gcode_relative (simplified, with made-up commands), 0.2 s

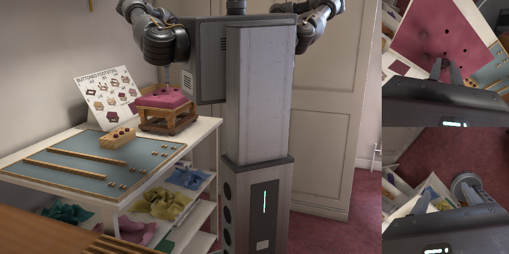R 430 -399 253, 0 0 -100, -93 -36 0, 75. L 584 104 245, -1 0 -100, -96 27 1, 21. Base. Camera -1023 529 575, 89 -30 -33, -33 -94 -3

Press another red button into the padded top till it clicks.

T2 G91 G1 X-0.4 Y0.7 Z-0.2 A0.0 B0.0 C0.0 S11.7
